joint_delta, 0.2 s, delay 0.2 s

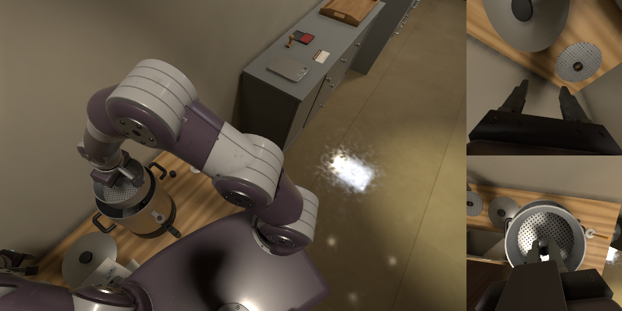R joints -42 34 6 100 -2 23 2, 420 138 371, 22 18 -96, 66 -75 1, 19. L joints 48 56 25 79 6 4 -6, 384 553 166, 19 20 -96, -75 67 -1, 62. Torso joints 841. Base. Camera 4 -27 981, 45 -25 -86, -48 -88 0

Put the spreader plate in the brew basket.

R492540478491507485491490 L585554681248554481445500 B500500500
